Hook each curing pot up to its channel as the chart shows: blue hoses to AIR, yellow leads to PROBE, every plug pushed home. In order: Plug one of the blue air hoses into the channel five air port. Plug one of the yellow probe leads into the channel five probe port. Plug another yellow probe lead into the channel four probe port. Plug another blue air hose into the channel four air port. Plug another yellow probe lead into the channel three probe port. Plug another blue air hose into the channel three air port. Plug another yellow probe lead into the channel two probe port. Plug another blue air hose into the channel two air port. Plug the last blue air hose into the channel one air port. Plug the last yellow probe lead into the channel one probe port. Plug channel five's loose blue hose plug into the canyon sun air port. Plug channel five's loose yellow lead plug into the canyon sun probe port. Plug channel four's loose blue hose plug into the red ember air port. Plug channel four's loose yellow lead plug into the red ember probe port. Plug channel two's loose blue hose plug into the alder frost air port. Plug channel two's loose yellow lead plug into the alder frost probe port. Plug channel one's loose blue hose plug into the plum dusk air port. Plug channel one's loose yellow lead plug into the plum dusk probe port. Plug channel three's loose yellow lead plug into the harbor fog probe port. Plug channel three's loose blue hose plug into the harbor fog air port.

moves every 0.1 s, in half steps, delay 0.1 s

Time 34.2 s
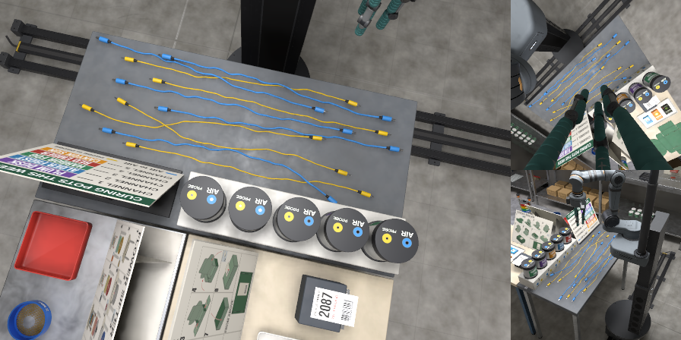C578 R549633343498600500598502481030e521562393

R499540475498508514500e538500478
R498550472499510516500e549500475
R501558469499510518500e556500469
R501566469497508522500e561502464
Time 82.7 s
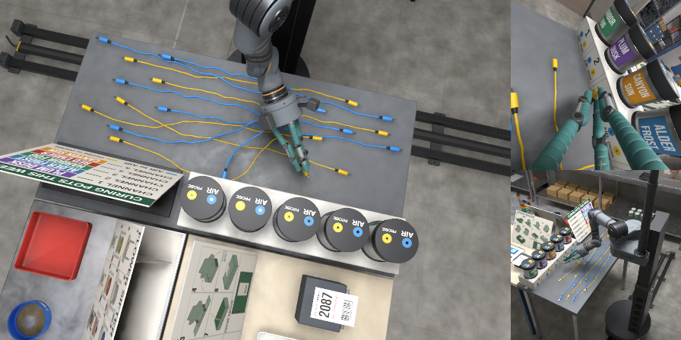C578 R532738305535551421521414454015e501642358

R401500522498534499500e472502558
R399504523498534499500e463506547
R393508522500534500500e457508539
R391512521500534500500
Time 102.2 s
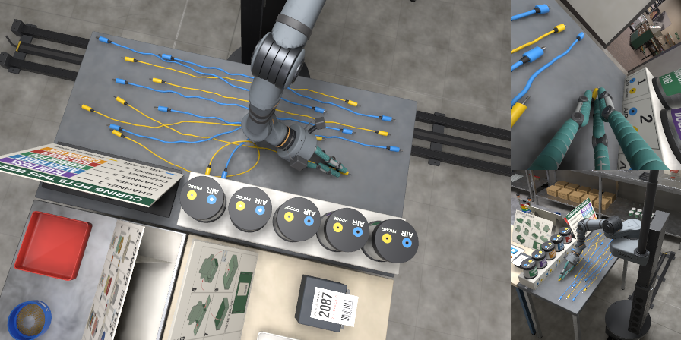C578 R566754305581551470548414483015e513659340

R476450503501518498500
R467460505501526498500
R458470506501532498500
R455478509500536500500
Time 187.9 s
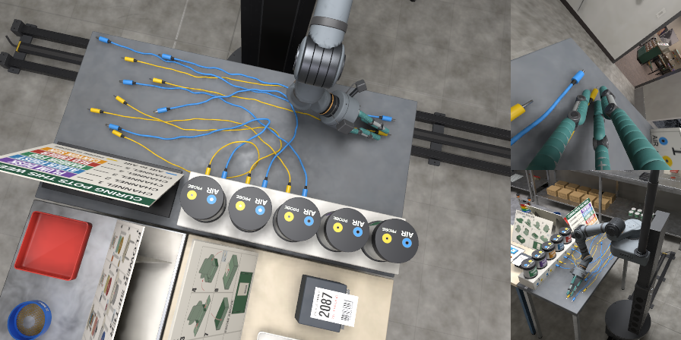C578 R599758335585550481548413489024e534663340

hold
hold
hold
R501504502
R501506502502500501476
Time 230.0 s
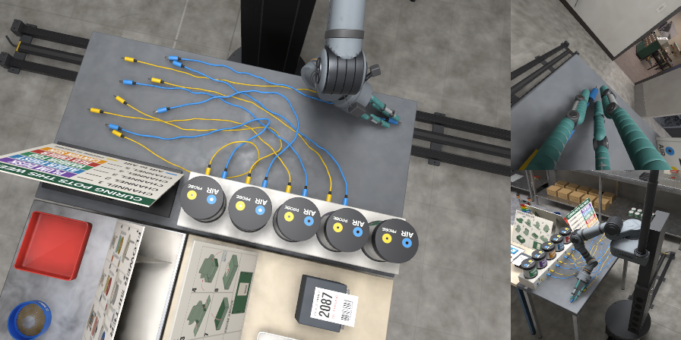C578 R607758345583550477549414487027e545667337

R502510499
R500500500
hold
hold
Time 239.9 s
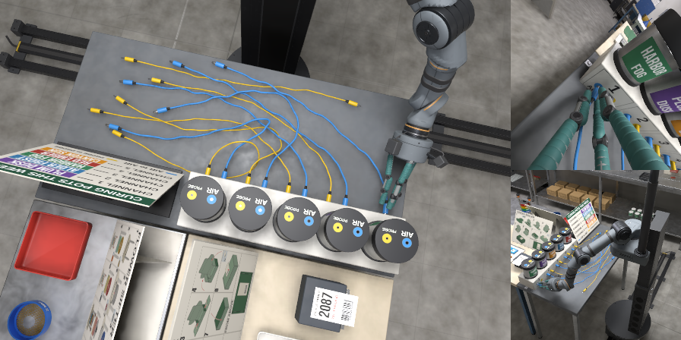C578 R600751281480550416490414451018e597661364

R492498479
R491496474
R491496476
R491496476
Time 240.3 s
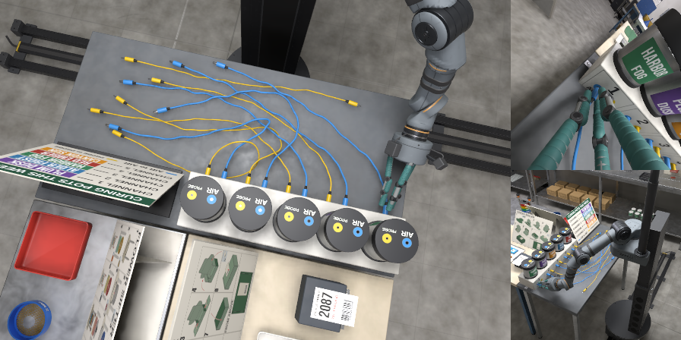C578 R599751279480551416490414450017e596661362

R492496477
R491496474
hold
R491496481
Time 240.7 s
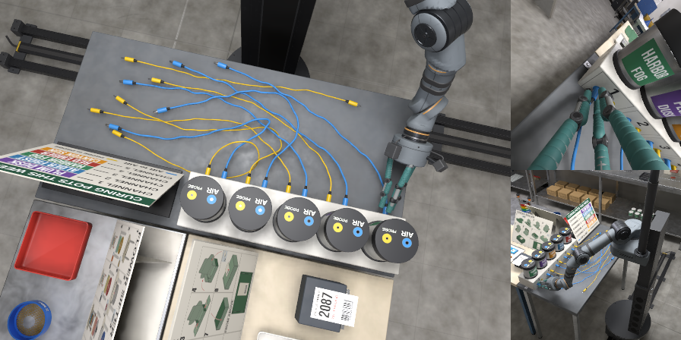C578 R599751278481551416490414450018e596661362

R490496478
hold
R489496476
hold
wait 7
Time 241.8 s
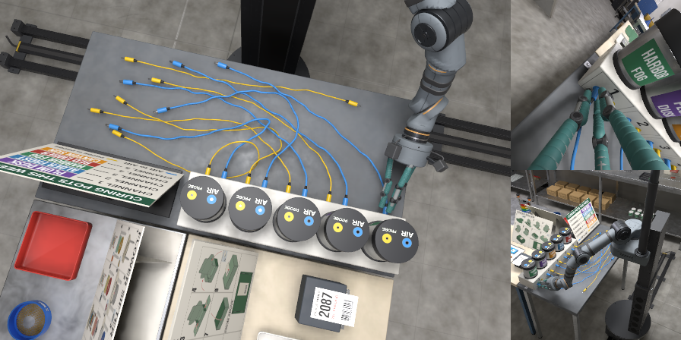C578 R599751278481552417490414449018e596661361

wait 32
R492498485
R496498493496502501510
R497498495496502501509
R496498499496502499512
R500498508498500499500
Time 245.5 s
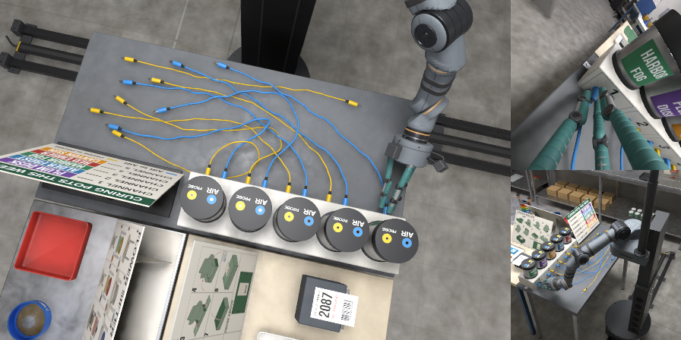C578 R599750277480550416489414451025e596662362

R504488516
R507476525
R508464536
R506456548500496500500
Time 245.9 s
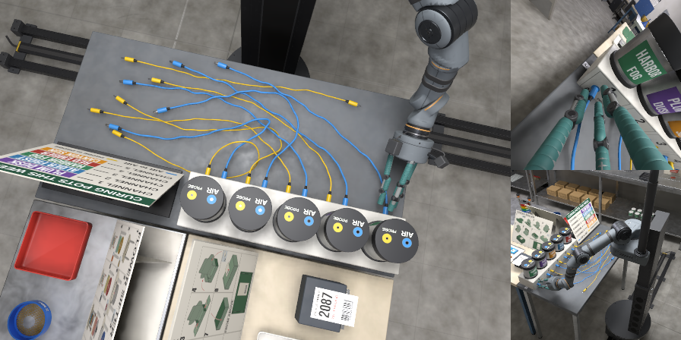C578 R600747282480550416489413451030e599655364

R500456554499490502494
R491466556499482502500
R485478556499476502500
R479490554500470500500
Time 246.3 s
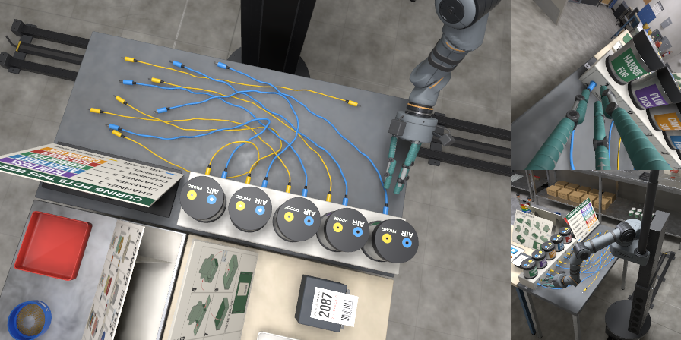C578 R600739293489550414495413450024e600643366

R477498554500466500500
R477504554500464500500
R479504556500462500500
R479504556500462500500
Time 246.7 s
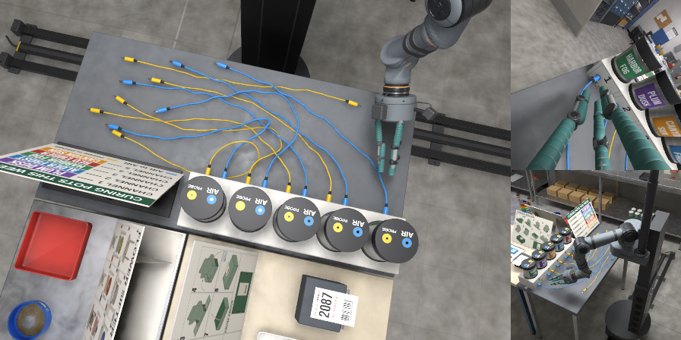C578 R595738305511550414508414450024e589643361

R477502556500462500500
R477502556500462500500
R477504556501462498500
R475504559501462498500
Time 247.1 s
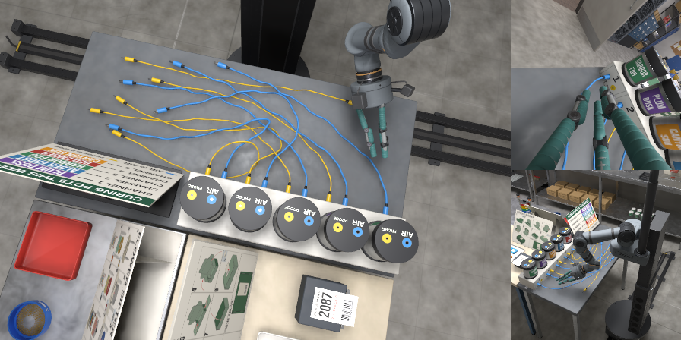C578 R590738318534551421522414454024e566648351

R473504561501462498500
R472504563501462498500
R470506564499462498500
R467506567499462498500e291576480
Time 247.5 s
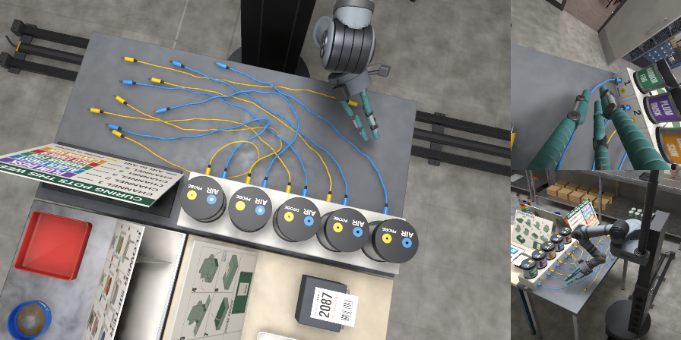C578 R584740331553551432533414461024e531662341

R466504569501460496500e298566499
R468504572501458496500
R465506573501458498500
R465510573502460499500
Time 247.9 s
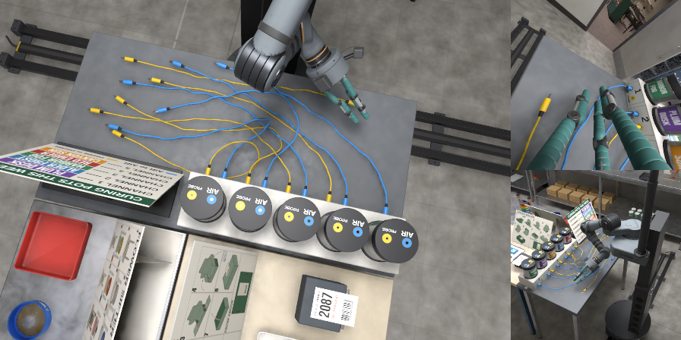C578 R577741346570550448541413472024e494675343

R468512572502462501500
R474522559502466501500
R485534543502474501500
R497542524502482501500
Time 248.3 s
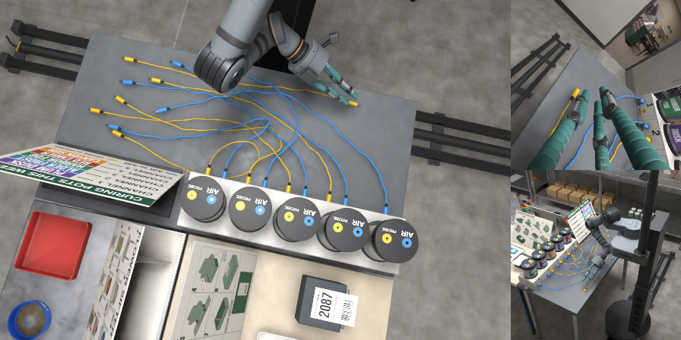C578 R571744359580549466546413482024e483677343

R505544512
R505536504
R504524499
R501512498
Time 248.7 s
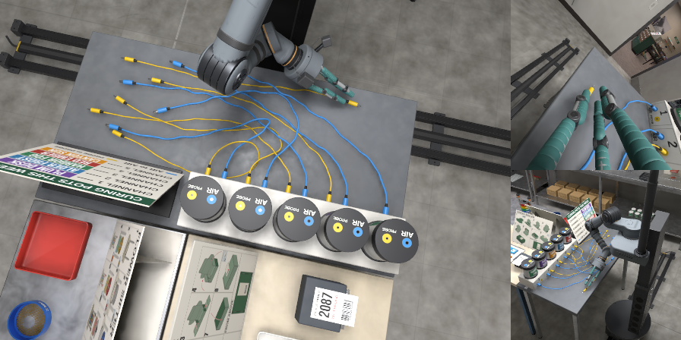C578 R572752361582549471547413484024e486680344

hold
hold
hold
R504502501
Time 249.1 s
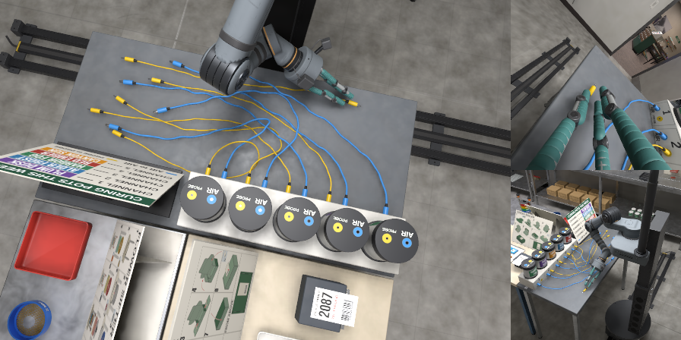C578 R572753361582550472547413484024e486680344

R508502500
R511504499
R511504499500502500500
R511504499
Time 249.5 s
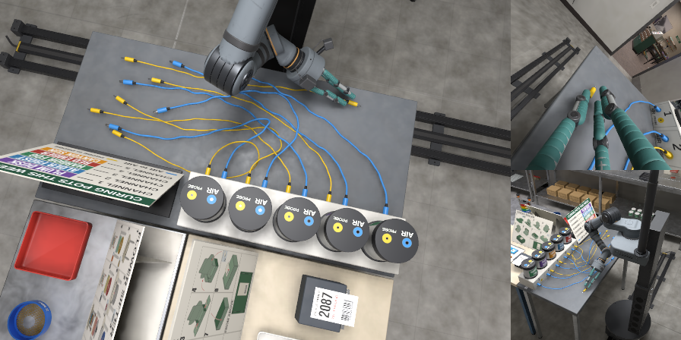C578 R574754361582550471547413484024e489680344

R509502499500502500500
R509502499502502501500
R509506499502502501500
R505508497
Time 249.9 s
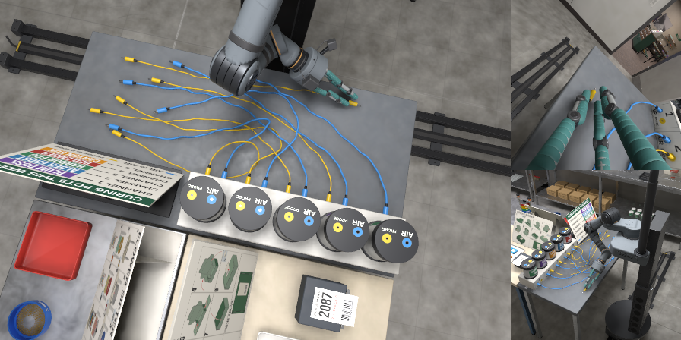C578 R576755361581550471547414482024e492680343

R502508499
R502508501
R502510501
R502510499
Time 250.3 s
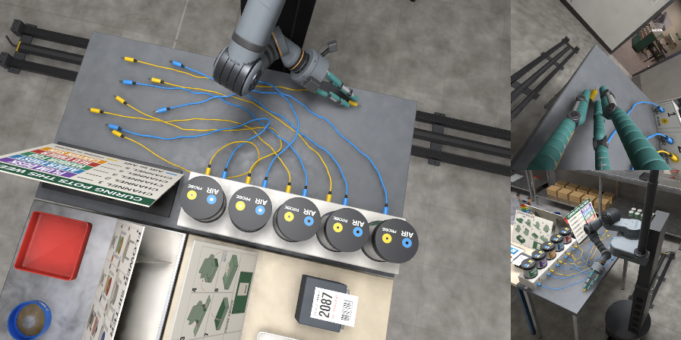C578 R576757360581550470547414483024e493681344

R502510499
R502510499
R502508501
R500500500
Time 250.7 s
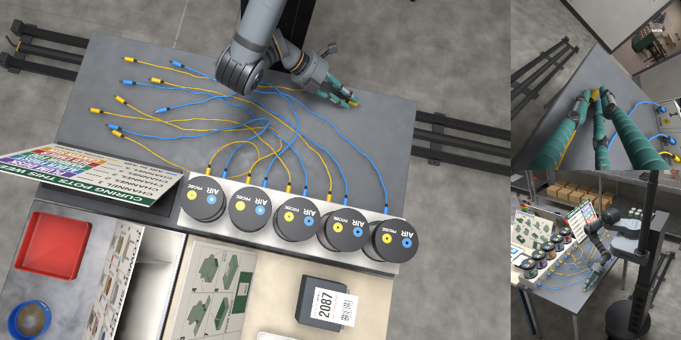C578 R577758360581550470547413483024e494682345

hold
hold
hold
hold
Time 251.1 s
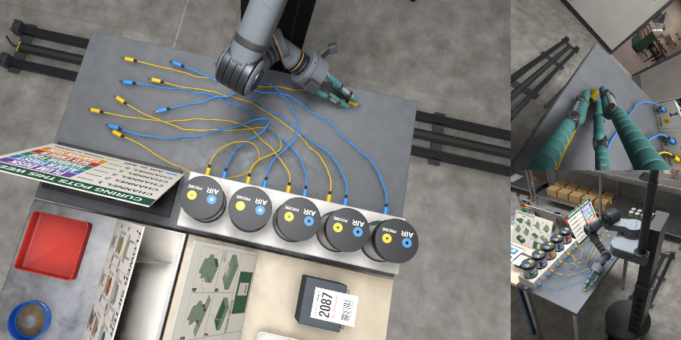C578 R577758360581550470547414483024e494682344

hold
R501502502
R501506502500500500476
R499508502
R501510502
hold
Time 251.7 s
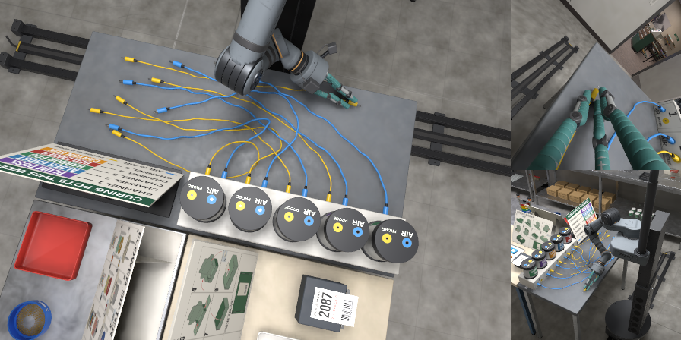C578 R576759360581549470547413483017e494683345

hold
hold
hold
hold
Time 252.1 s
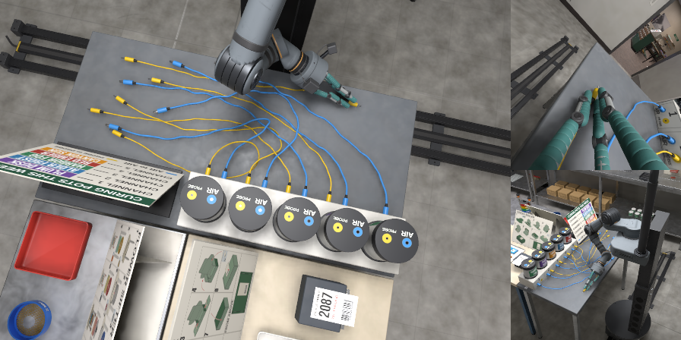C578 R576759360581550470547413483016e494683345

hold
hold
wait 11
R501494502
R502480501
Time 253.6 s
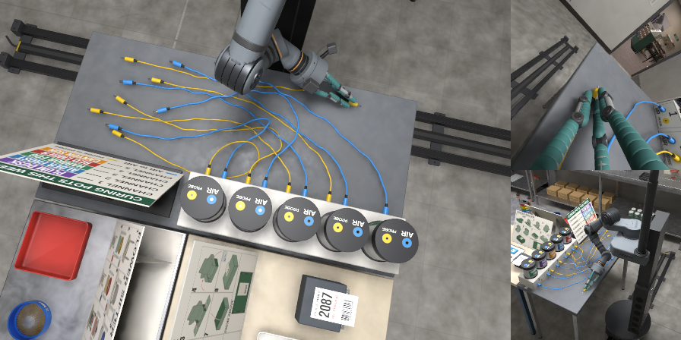C578 R576758360581550470547413483015e494682345

R504460493500504500500
R504450487500510500500
R506452475500520500500
R511460466499526498500
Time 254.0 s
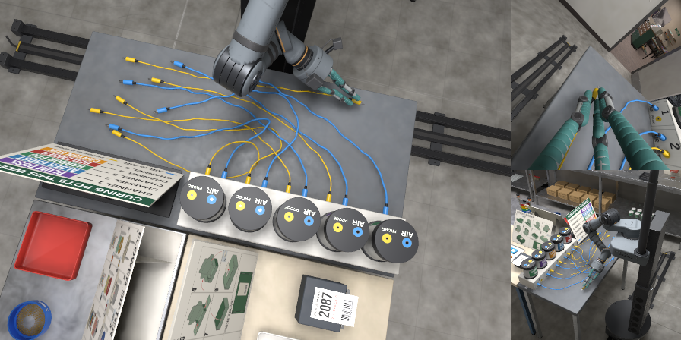C578 R577749357578552465547414478015e493678343

R513470458499532498500
R512480454498538499500
R513484452498540499500
R513486452498540499500
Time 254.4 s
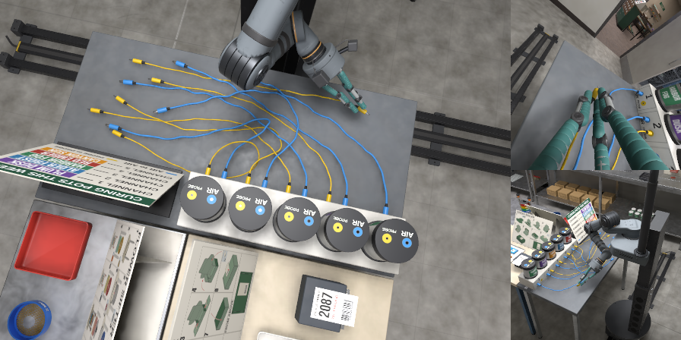C578 R580744348567551446539414467016e499677347

R510488453499538502500e614458510
R509488459499538502500e652444501
R509486459498538501500e680438507
R507486456496538501500e692432528
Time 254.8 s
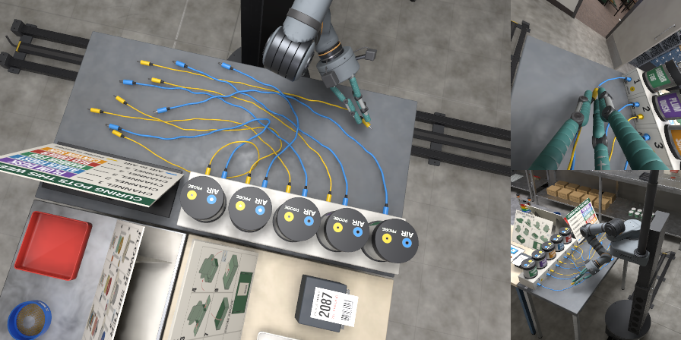C578 R582741338550553432530415457015e529664347

R508486452496540501500e700430545
R509488444496542501500e698432559
R512492435495542503500
R513498422497542503500
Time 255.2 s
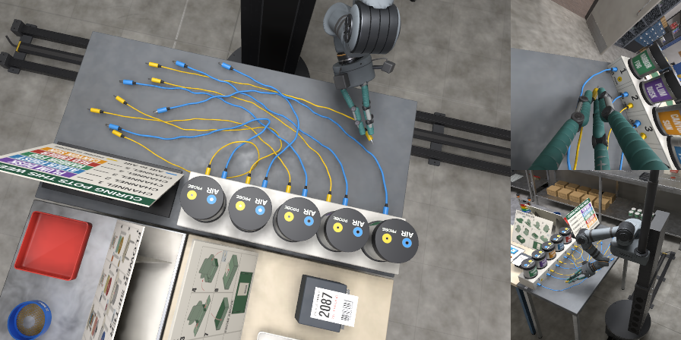C578 R584739327530551419518414452015e566651356

R517506417499544502500e641466539
R518508414500542500500
R518510414500542500500
R518510414500540500500
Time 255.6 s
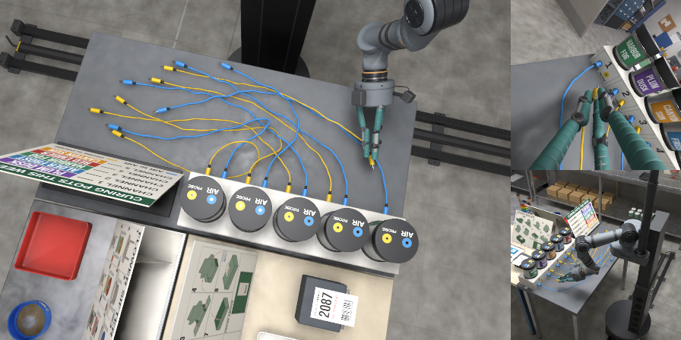C578 R587741308504550414503414450015e590646362

R518516422500536500500
R514524427500530500500
R511532438501522498500
R505538451501512498500
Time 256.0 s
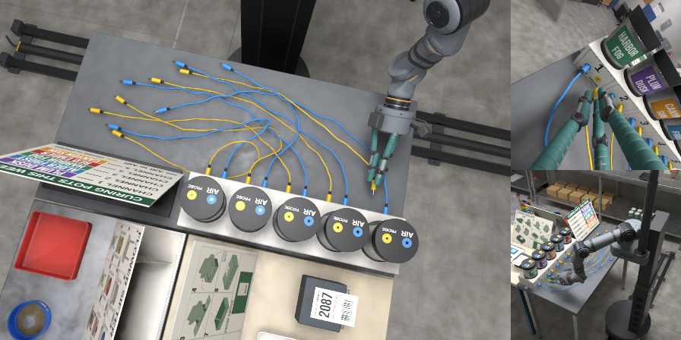C578 R589745293483550415492413451015e597650364

R502536467501504498500
R500526479
R501514490
R501506496
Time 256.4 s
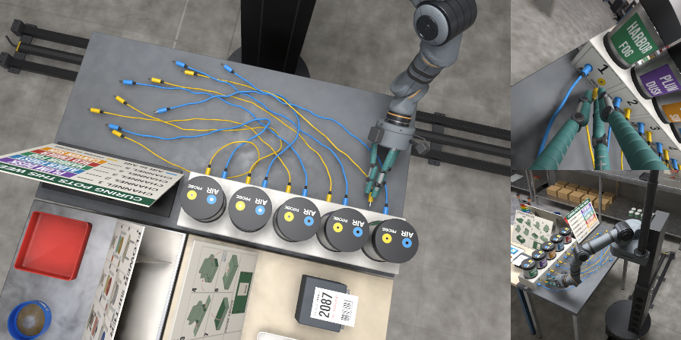C578 R589751288482550415490413451015e595657362

hold
hold
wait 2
R500500500500502500500
hold
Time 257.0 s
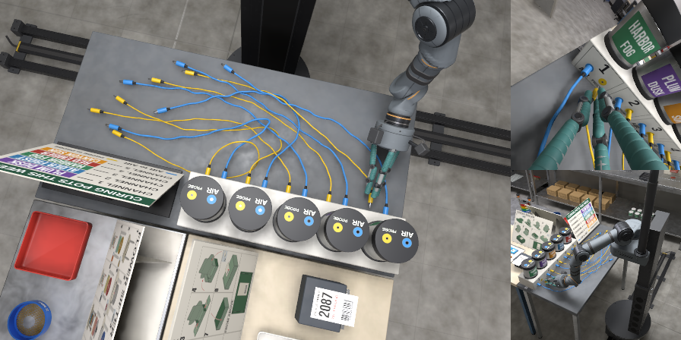C578 R589751288482550415490414451015e595657362

hold
hold
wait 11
R497498489500502500500
R494496479
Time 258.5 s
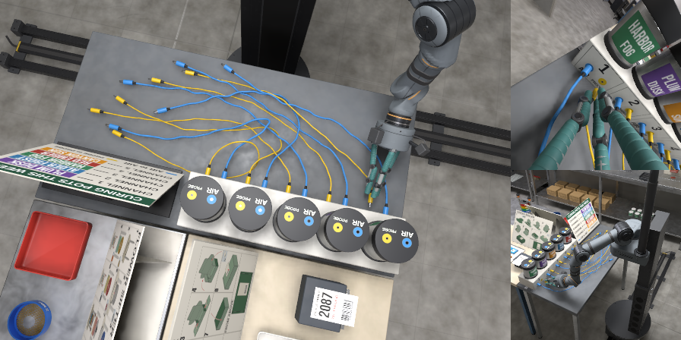C578 R589751288481550416490414451015e595657362

R494498479500502500500
R496500486
R499500491
R500498494
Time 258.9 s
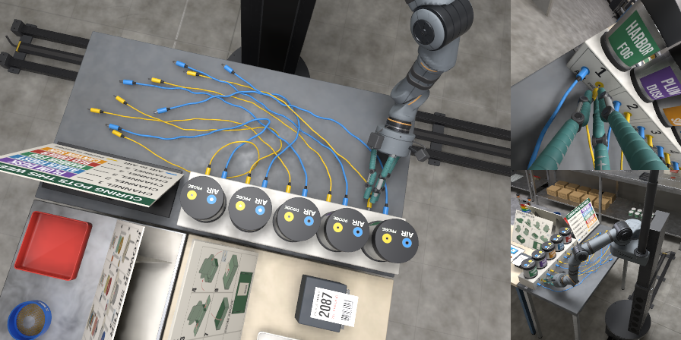C578 R588751284480550416489413451015e594657360

R500500494
R498500493
R499500491
R497500489
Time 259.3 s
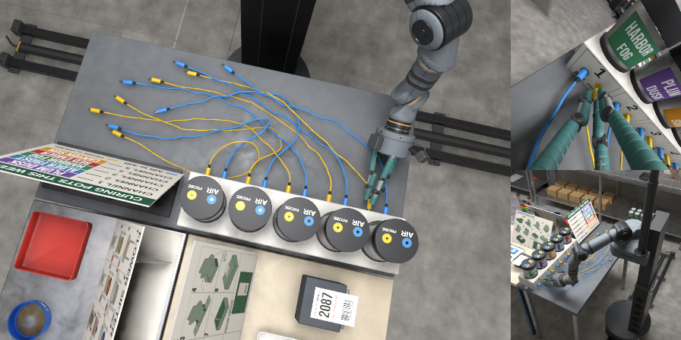C578 R588751284480550416489414451015e593657360

hold
hold
R500500494
hold
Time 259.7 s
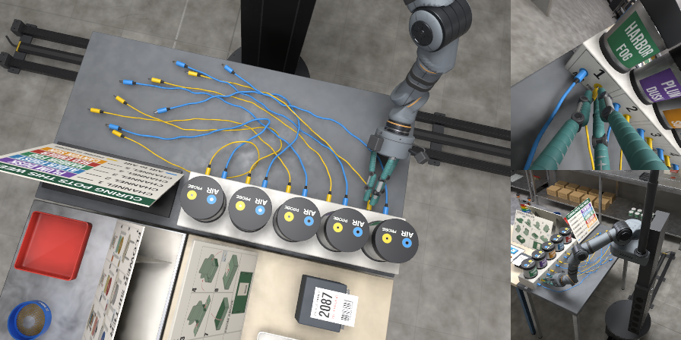C578 R588751283480550416490414451015e593657360

hold
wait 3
R497500489
R496498480
R493498475
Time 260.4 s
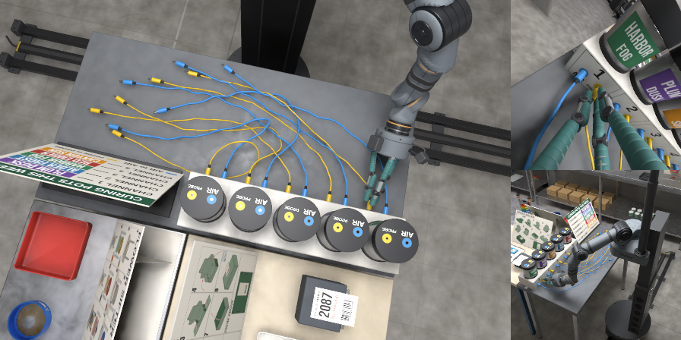C578 R588751282480550416490414451015e593657359

R493498475
R493498475
hold
R493496481
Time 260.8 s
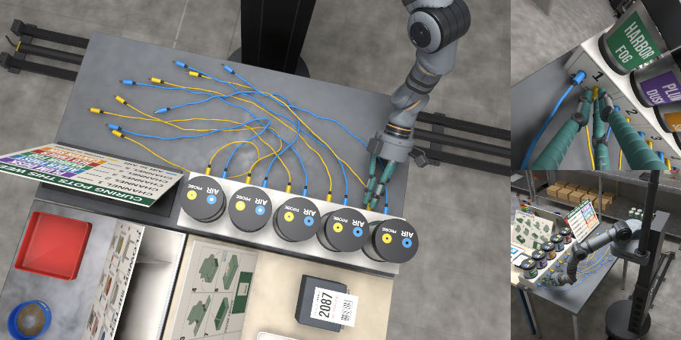C578 R587751280480551416490414450015e592657358

R494496479
R492496477
R493496475
hold
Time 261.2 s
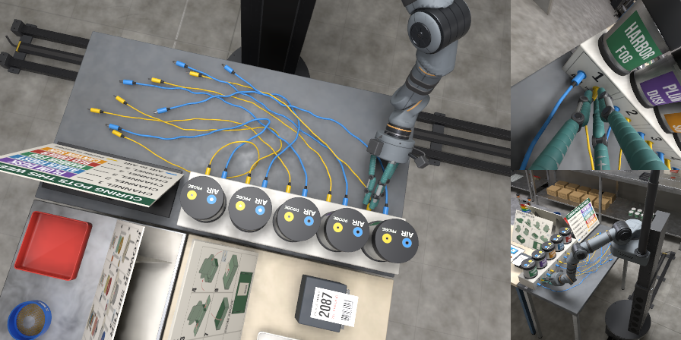C578 R587751280481552417489414449015e592657358

R492496472
hold
hold
hold
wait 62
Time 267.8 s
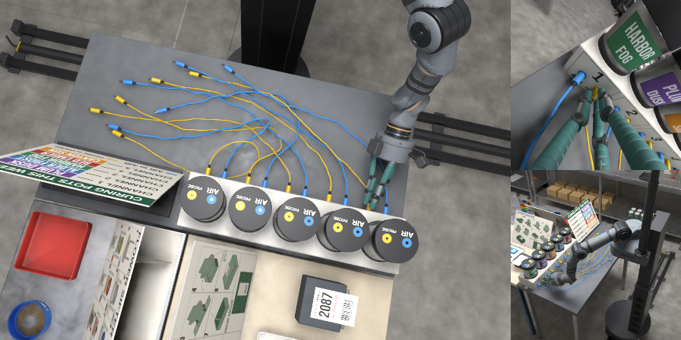C578 R587750280481552417489415449015e592656357

hold
hold
hold
hold
